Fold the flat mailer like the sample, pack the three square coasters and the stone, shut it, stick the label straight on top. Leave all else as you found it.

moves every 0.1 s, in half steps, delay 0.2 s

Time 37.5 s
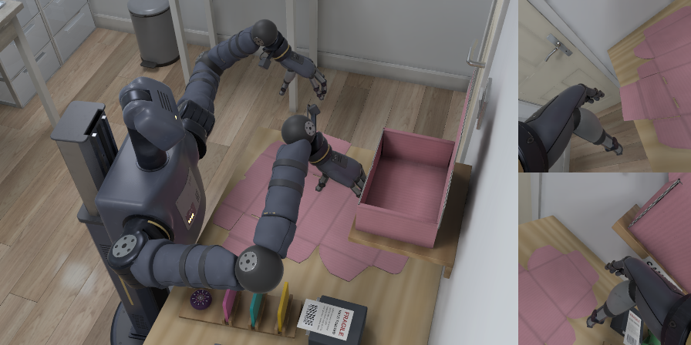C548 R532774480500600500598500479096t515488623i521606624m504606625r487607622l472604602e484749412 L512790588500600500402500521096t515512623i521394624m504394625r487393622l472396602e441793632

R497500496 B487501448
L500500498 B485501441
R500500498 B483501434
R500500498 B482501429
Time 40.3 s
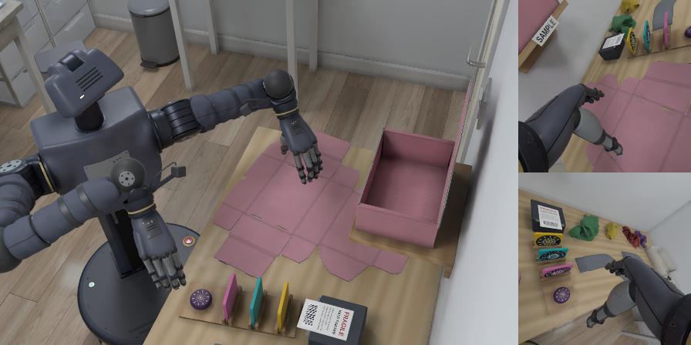C548 R432773437500600500546500411096t515488623i521606624m504606625r487607622l472604602e349749429 L503790521500600500454500589096t515512623i521394624m504394625r487393622l472396602e493793600

L501502496 B473500502
B488500502
B498500506
B501500514
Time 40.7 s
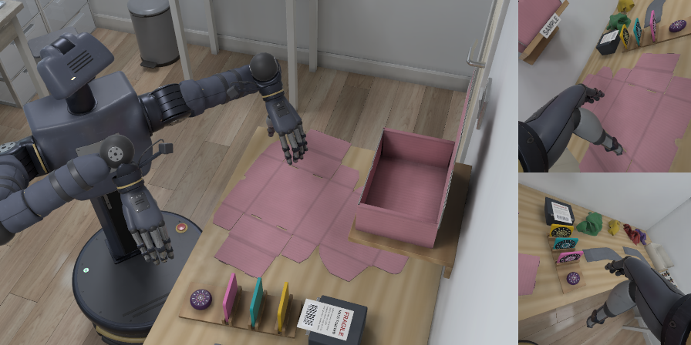C548 R424773452500600500546500411096t515488623i521606624m504606625r487607622l472604602e341749444 L495789536500600500453500588096t515512623i521394624m504394625r487393622l472396602e484793617

B500500525
B500500538
R501498506 L499500506 B500500549
B500500559
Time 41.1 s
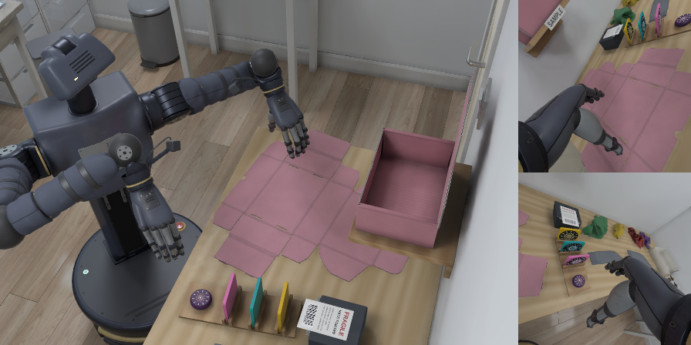C548 R431774455500600500551500414096t515488623i521606624m504606625r487607622l472604602e346749444 L497790543500600500448500586096t515512623i521394624m504394625r487393622l472396602e481793623

B500500566
L500498502 B500500572
R500498502 B500500576
B499500579
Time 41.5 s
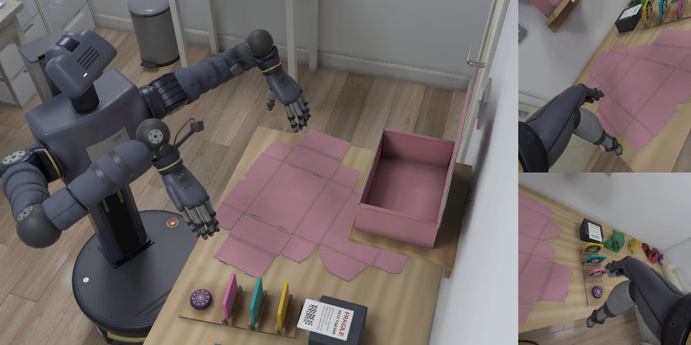C548 R449774470500600500566500425096t515488623i521606624m504606625r487607622l472604602e366749444 L498790568500600500434500575096t515512623i521394624m504394625r487393622l472396602e469793643

B499500580
B500500578
L498500500 B500500574
B500500568
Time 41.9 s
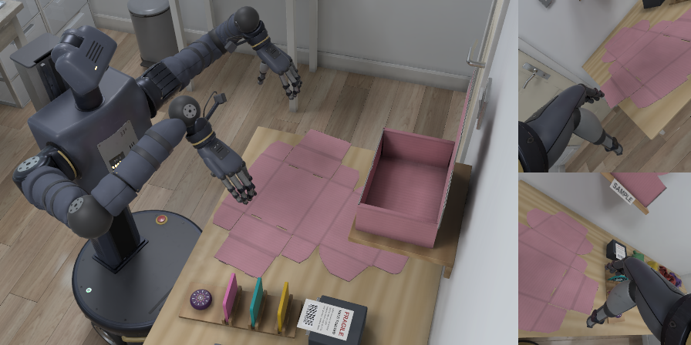C548 R468773493500600500582500442096t515488623i521606624m504606625r487607622l472604602e392749449 L492790601500600500418500558096t515512623i521394624m504394625r487393622l472396602e447793666

B500500562
B500500553
B499500543
R498500498 B499500532
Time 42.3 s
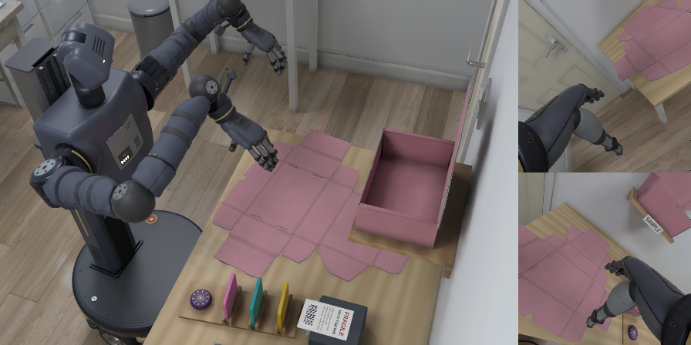C548 R479773516500600500591500460096t515488623i521606624m504606625r487607622l472604602e415749458 L481790626500600500408500540096t515512623i521394624m504394625r487393622l472396602e423793681

R497500496 L499498496 B500500520
B500500508
R501500496 L503500495
hold
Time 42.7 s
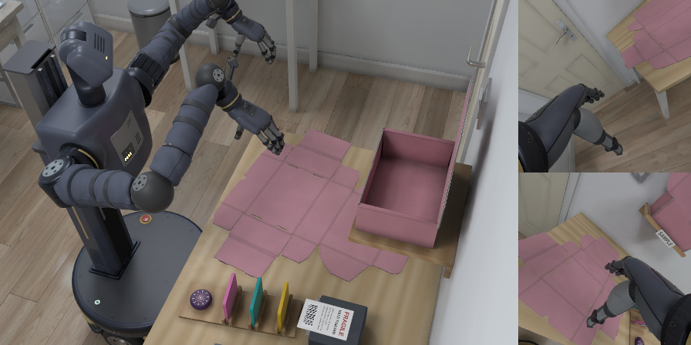C548 R482773526500600500595500467096t515488623i521606624m504606625r487607622l472604602e425749464 L475790636500600500405500532096t515512623i521394624m504394625r487393622l472396602e410793687

hold
hold
hold
hold
R500496500 L500496500
